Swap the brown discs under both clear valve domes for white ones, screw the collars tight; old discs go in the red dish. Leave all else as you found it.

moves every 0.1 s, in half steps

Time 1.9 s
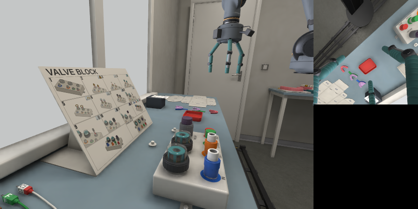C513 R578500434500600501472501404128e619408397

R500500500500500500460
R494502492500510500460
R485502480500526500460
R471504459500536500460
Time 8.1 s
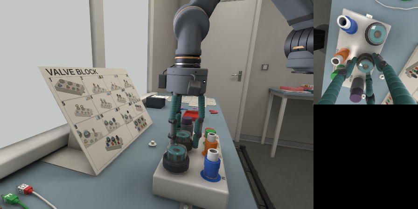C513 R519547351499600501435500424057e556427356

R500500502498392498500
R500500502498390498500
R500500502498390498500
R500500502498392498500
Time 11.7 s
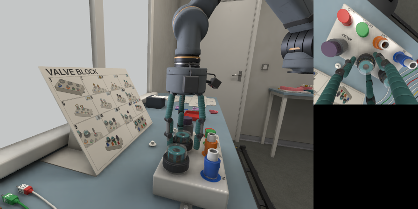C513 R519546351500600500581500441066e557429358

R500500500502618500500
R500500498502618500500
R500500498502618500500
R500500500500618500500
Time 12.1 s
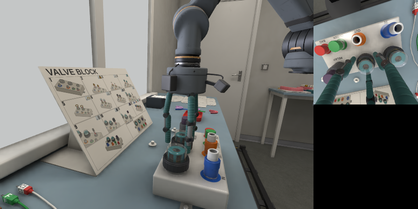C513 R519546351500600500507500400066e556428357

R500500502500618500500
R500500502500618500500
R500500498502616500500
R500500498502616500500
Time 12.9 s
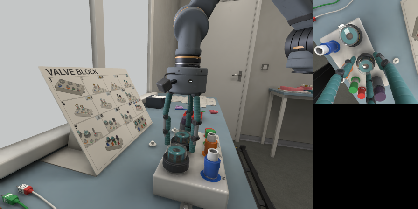C513 R519546352500600499401500511066e555427355

R500500498502568498500
R500500498500524500500
R500500502500504500500
hold
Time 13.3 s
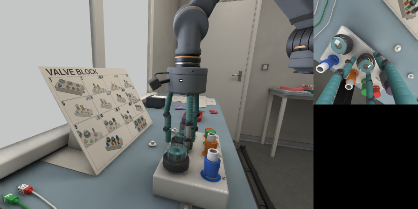C513 R519546351500600500409500541066e555427354

hold
R500500500500498500482
R500500500
hold
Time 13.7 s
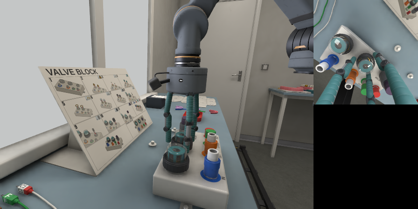C513 R519546352500600500408500540062e555427354

R500500500500492500500
R500500500500454500500
R502500500500414500500
R502500500500396500500
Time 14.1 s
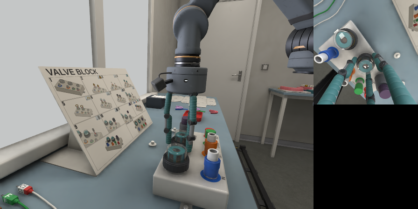C513 R519546351500600500400500509057e555427355

R502500500498394500500
R502500500498392500500
R502502500498392500500
R502502500498392500500
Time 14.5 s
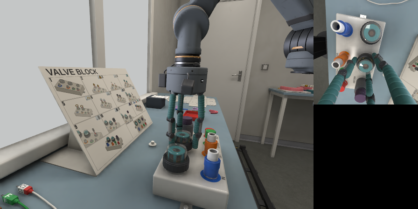C513 R519546351500600501424500435057e556427356

R502502500498392500500
R502502500498392500500
R502502500498392498500
R502502502498392498500
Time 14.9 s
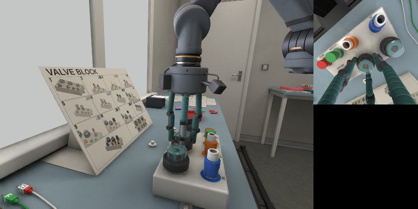C513 R519546351499600501494501400057e557428357

R502502502498392498500
R500502502498392498500
R500502502498392498500
R500502502498392498500
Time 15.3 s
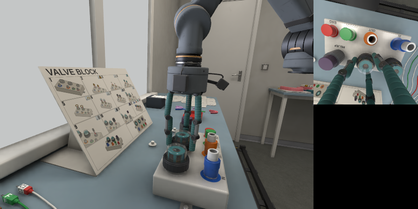C513 R519546351499600501567501426057e557428358

R500502500498392498500
R500502500498392498500
R500502500498392498500
R500502502498394498500
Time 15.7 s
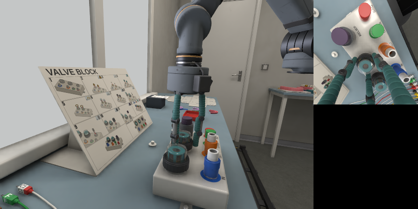C513 R519546351499600500600501497057e558429359

R500502500500394498500
R500502500500392498500
R500502500500392498500
R500502500500392498500
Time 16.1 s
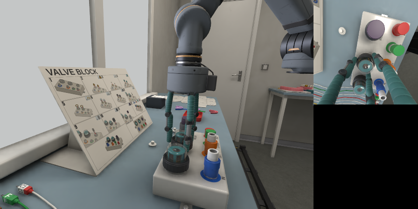C513 R519546351499600500572501569057e559429360

R500502500500400498500
R500502500500436498500
R500502500500476498500
hold
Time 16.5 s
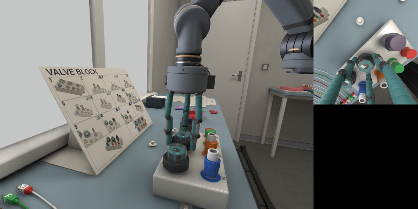C513 R519546351499600500532501595057e559430360

hold
R500502500500500498510
R500502500500500498509
hold
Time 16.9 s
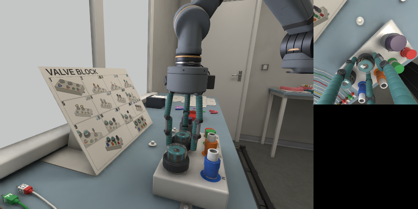C513 R519546351499600500532501595064e559430360

R500500500
R500500500500508500500
R500500500500548500500
R500500500502592500500
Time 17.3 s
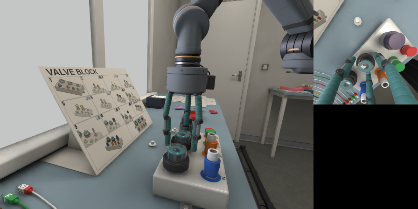C513 R519546351500600499545501589066e558430360

R500500500502614500500
R500500498500618500500
R500500500500618500500
R500500500500618498500
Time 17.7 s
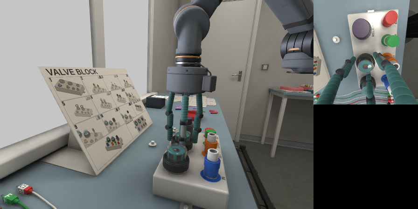C513 R519546351499600500597501525066e558429359

R500500500500618498500
R500500500502618500500
R500500500502618500500
R500498500500618500500
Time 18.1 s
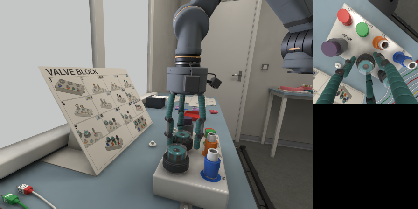C513 R519546351500600500581500441066e557429358

R500500500500618500500
R500500500502616500500
R500500500502616498500e500500498
R500500500500618500500
